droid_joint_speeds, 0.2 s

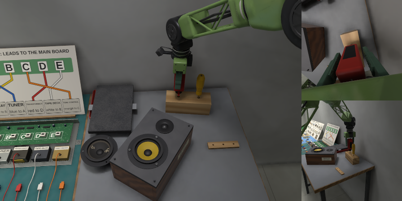R joints 7 42 84 1 54 128, 951 -105 155, 1 1 -100, 71 -70 0, 62. Torso joints 565. Base. Camera 423 446 840, 55 -42 -72, -63 -78 -2

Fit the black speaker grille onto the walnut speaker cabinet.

[-0.14, 0.11, -0.28, 0.04, 0.14, -0.27, 0.41, 0.000, 0.000, 0.000, 0.00]
